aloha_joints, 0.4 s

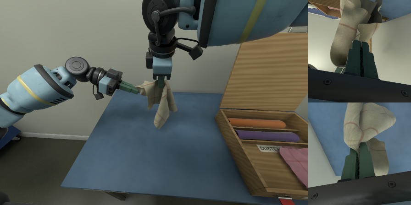R joints 155 8 -106 83 -68 80 159, 532 11 251, 26 1 -97, -97 -4 -26, 3. L joints 103 49 -65 96 133 -58 -56, 542 111 209, 1 -93 -38, 100 1 -1, 2. Torso joints 380. Base. Head 5 42. Camera 207 7 449, 74 6 -67, 9 -100 0
[1.803, 0.861, -1.137, 1.671, 2.328, -1.009, -0.975, 0.02, 2.699, 0.137, -1.850, 1.455, -1.182, 1.395, 2.769, 0.02, 0.380, 0.000, 0.000, 0.000, 0.086, 0.732]

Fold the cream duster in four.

[1.845, 0.861, -1.140, 1.665, 2.310, -1.045, -0.930, 0.00, 2.697, 0.137, -1.852, 1.459, -1.184, 1.392, 2.772, 0.22, 0.380, 0.000, 0.000, 0.000, 0.084, 0.732]
